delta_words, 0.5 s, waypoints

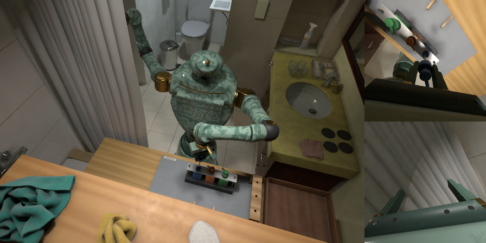R -401 539 1093, -70 -14 -70, -70 35 63, 110. L 108 960 578, 1 100 0, -96 1 -28, 32. Base. Camera 1213, 1 76 65, 100 -2 0

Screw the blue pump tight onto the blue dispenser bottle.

R right 0 L left 1 down 72 near 1 ccw 24 close 5
